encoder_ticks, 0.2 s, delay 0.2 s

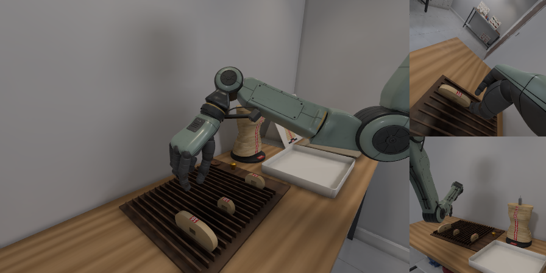R joints -14 14 99 32 -90 -61, 559 235 160, 10 0 -99, 19 98 2, 11, tips 20 35 149, 21 78 150, 8 52 89, -13 49 80. Torso joints 741. Camera 285 552 416, 57 -76 -31, -81 -59 -2
1892,2210,3171,2412,1022,1357,11,20,35,149,21,78,150,8,52,89,-13,49,80,741

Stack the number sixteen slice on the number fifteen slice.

1831,2241,3098,2358,995,1385,11,20,35,149,21,77,150,8,52,89,-13,49,80,741
